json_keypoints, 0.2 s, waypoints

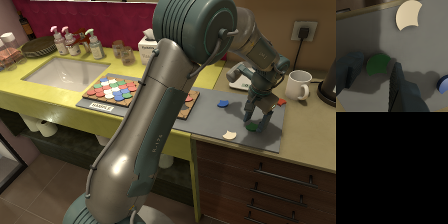R 590 -186 865, 10 16 -98, 50 84 18, 46. Base. Camera -76 -242 1500, 65 37 -67, 40 -91 -12
{"arm": {"points": [578.4, -204.8, 983.3, 573.4, -213.9, 859.3, 606.6, -158.2, 871.4]}, "base": [0.0, 0.0, 0.000]}

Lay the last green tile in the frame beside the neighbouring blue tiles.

{"arm": {"points": [578.2, -204.8, 969.7, 573.1, -213.8, 845.7, 605.8, -157.8, 857.8]}, "base": [0.1, 0.1, 0.000]}
